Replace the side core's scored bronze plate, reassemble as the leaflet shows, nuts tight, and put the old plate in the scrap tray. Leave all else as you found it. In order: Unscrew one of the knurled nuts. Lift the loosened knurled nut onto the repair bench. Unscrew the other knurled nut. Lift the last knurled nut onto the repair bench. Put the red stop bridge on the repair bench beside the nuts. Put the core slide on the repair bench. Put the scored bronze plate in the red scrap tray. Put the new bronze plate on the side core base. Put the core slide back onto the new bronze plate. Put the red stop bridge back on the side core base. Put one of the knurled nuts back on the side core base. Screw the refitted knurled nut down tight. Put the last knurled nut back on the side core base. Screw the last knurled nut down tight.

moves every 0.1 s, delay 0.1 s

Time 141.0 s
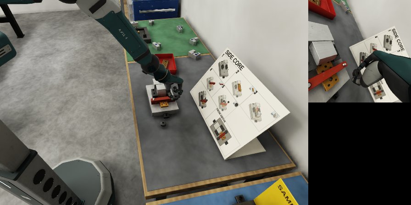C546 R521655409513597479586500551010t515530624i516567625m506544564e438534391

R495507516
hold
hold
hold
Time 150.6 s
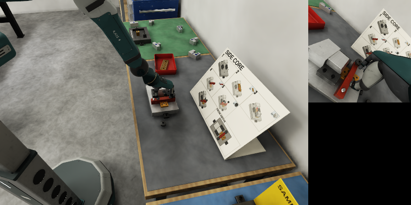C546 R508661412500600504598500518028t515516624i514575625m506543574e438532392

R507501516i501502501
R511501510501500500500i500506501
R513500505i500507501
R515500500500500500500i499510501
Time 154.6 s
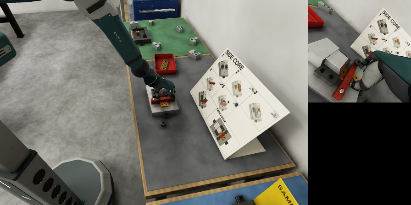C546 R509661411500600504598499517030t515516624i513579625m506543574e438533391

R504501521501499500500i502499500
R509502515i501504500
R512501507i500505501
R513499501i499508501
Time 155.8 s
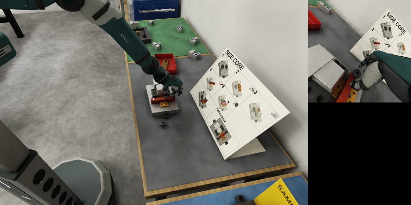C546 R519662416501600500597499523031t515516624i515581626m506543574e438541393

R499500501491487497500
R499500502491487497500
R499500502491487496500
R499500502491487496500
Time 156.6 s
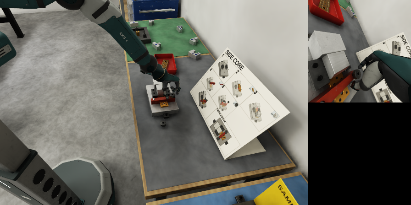C546 R519662417513597480584500554029t515516624i515577626m506543574e437540395

hold
Rt500504500i500494500
hold
Rt500504500i500494499
Rt500504500i500494499
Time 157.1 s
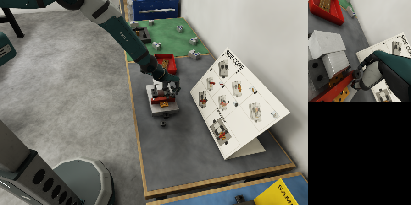C546 R519662417513597480584500554024t515519624i515573626m506543574e437540395

Ri500495500
Rt500504500
Rt500504500i500496500
Rt500504500i500495500
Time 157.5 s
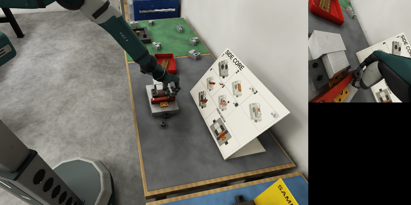C546 R519662417513597480584500554018t515523624i515568625m506543574e437540395

Rt500504500i500495500
Rt500504500i500501500
Rt500508498i501491497
Rt502526491i504473489m500500498
Rt505540481i508459478m500500497
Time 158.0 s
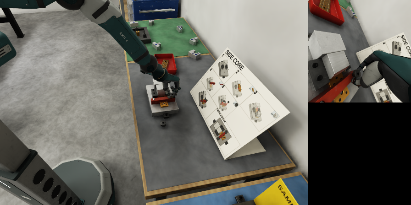C546 R519662417513597480584500554012t515527624i515565625m506543574e437540395

Rt506544477i510456474m500500497
R500499500503504501500t506544476i510456473m500500497
R500499499507511504500m500500497
R501499498511516506500m500500497
R501499498512518505500t507543477m500500497
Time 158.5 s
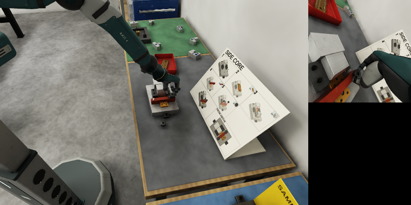C546 R519662417509598484588500548009t514529624i515564625m507543569e438540394

R501499497513519504500
R501500497513519504500m500500497
R501500497510515503500
hold
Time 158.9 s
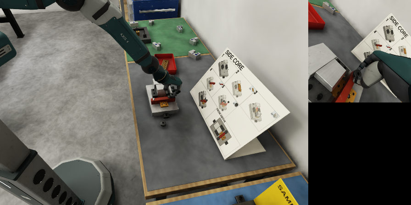C546 R519662417501600501597499523009t511529623i516564625m507544566e438541393

Rt512543477m500501498
hold
hold
Rt507524492i504475490
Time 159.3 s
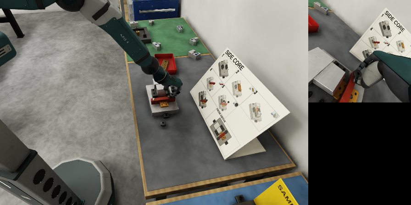C546 R519662417500600505598499517009t510530623i516564625m507544564e438541392

Rt499500500i500499500m500499501
Rt499498500i499502500
Rt498496500i496504500
Rt501491500i498509500m500500503
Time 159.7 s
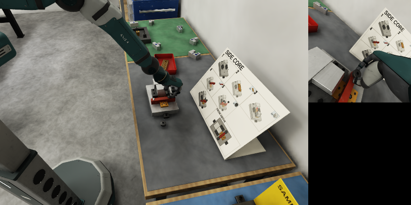C546 R519662416500600505599499517012t511527624i518565626m507544564e438541392

Rt503491500i498510500m500500506
Rt504495500i499505499m500500506
Rt503500500i499500499m500500506
Ri500498500
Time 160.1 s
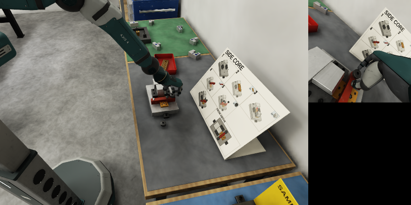C546 R519662416500600505599500517025t513519624i515575625m507543569e438541392

Rm500500503
hold
hold
R497488497501501498500t501499500i500502500
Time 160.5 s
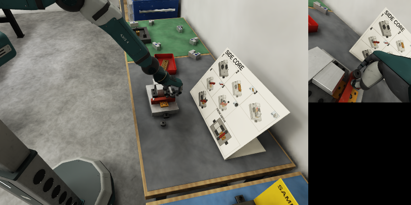C546 R519662416500600505599500517023t514520624i515573625m507543574e438541392

R494477491501501496500
R485480477502502488500
R474491463502503481500
R468501455502504477500
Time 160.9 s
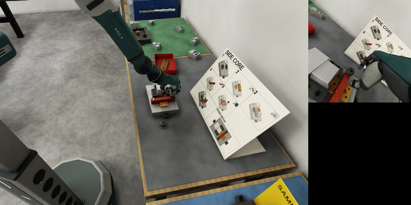C546 R515655410512599507598487515025t515519624i515575625m507543574e438532390

R468506454501505476500
R469509455501506476500
R470511457500506477500
R475510464499505480500
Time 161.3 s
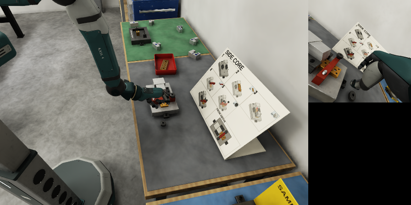C546 R504656392545589506589455507025t515519624i515575625m507543574e440534382

R481509472499504485500
R489506483499503491500
hold
hold
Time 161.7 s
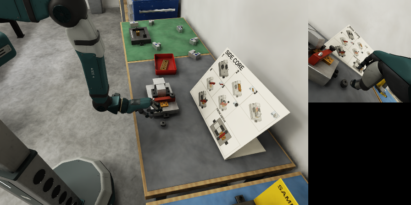C546 R498659382560580503580440503025t515519624i515575625m507543574e440545376

hold
hold
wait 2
R506506501494498509500
R512511502488495518500
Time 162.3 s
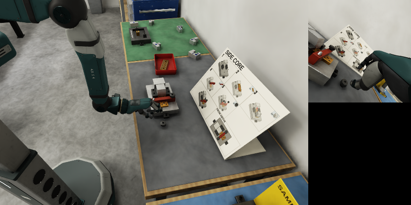C546 R498659382559580502580441504025t515519624i515575625m507543574e440546376

R515512503485493522500
R514513503486492523500
R514513503486491523500
R514513502487490522500
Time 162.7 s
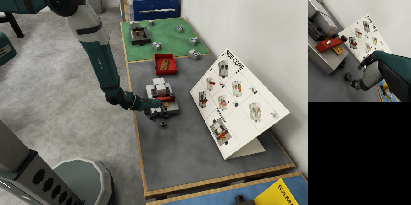C546 R504666382529595487593475525025t515519624i515575625m507543574e440538377

R512515502490491520500
R509518502492493516500
R504518501496495509500
R501514501
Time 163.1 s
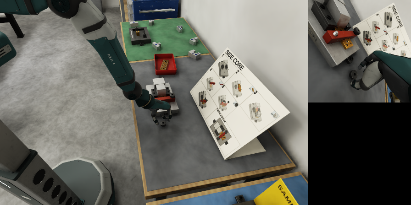C546 R507673383510597478593499537025t515519624i515575625m507543574e440540378

R500508500
R500503500500500500500
hold
hold
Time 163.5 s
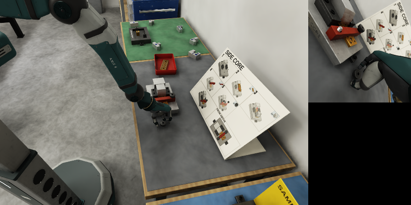C546 R507676383509597477593500537025t515519624i515575625m507543574e440544378

Rt500504500i500495500
hold
Rt500504500i500495500
Rt500503500i500495500
Rt500503500i500495500
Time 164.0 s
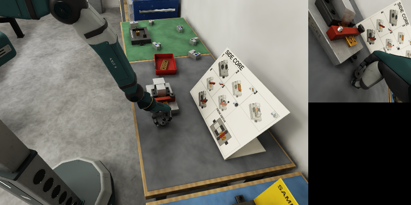C546 R507676383509597477593500537018t515523624i515570625m507543574e440544378

Rt500503500i500495500
Rt500503500i500495500
Rt500500501i500499500
Rt500503499i501495498
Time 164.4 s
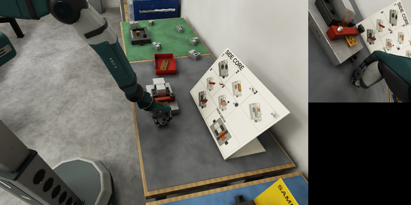C546 R507676383509597477593500537014t516525624i515566626m507543574e440544378

Rt500509498i501490497m500500497
R500498500t501513496i502487496
R500486502m500500497
R498474505500499500500t501513497m500500497
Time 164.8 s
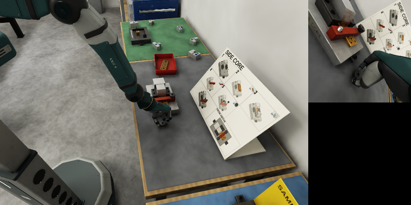C546 R507676383509597477593500537013t516526624i515564625m507543572e440543378

R495465515500497500500m500500497
R490464526500495500500m500500497
R486469537500493500500m500500497
R483477543500491500500
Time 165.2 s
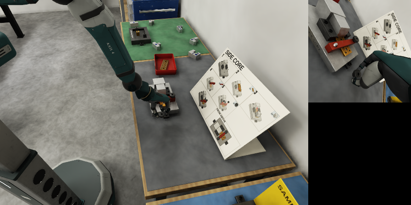C546 R505663389510597478591500541012t516527624i516564625m507544568e439530381

R483485544500491500500m500500497
R484492542500492501500
R487500534500493501500
R491506525500495500500m500501498
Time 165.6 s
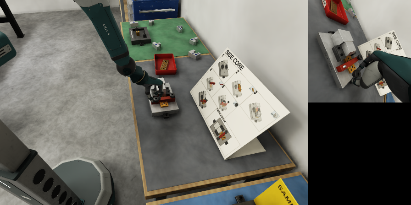C546 R498656406513597479586500552012t516527624i516564625m507544565e437522391

R495505513
R498502505
hold
hold
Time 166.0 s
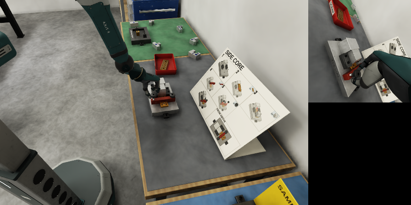C546 R496657412514597480583500556012t516527624i516564625m507545563e436523395

hold
hold
R501502501
R501506501
R501507501
